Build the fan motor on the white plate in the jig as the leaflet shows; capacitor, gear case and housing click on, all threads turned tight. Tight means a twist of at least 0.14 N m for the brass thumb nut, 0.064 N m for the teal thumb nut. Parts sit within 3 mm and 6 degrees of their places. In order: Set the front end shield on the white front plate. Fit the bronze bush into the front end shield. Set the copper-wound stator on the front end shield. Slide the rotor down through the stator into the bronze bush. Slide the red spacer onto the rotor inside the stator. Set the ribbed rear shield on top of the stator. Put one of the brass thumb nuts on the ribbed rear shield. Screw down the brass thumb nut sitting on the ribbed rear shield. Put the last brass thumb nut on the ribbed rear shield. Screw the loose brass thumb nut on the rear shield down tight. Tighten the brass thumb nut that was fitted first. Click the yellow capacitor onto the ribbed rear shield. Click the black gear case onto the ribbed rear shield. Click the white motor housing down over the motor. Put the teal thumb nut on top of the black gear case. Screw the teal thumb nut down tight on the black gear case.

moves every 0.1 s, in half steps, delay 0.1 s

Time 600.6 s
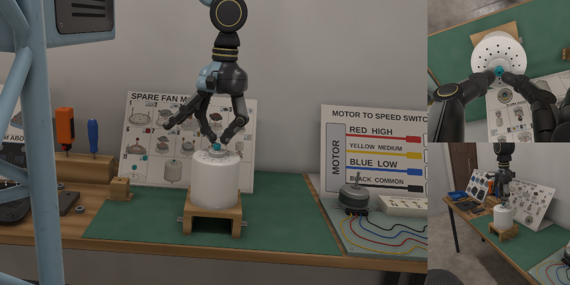C519 R510568462499600500414499550008t500483676i530623659m500514678r470623659e435413454

R501502502500586500500
R501500502500584500500
R502500499499584498500
R502500499499586498500
R500500500500586500500
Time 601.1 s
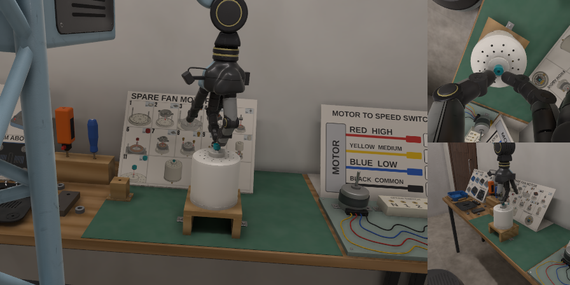C519 R511568462499600500475500597008t500483676i530623659m500514678r470623659e429418456

R501500502500586500500
R502500499499584498500
R502500499499584498500
R500500500500586500500
R500500500500586500500
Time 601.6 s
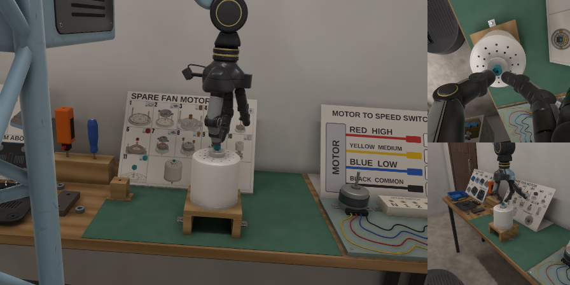C519 R511568462499600500551501586008t500483676i530623659m500514678r470623659e426422457

R502500499499584498500e479526506
R502500499499584498500e460548511
R500500500499584498500e457554510
R500500500500582500500e472536506
R502500499502558499500
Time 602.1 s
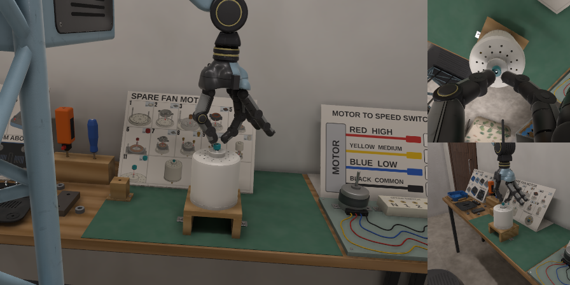C519 R511568462499600499597501525008t500483676i530623659m500514678r470623659e418431459

hold
R500500500500504500500
hold
hold
Ri500502498r500502498
R500504500t500501500m500499500
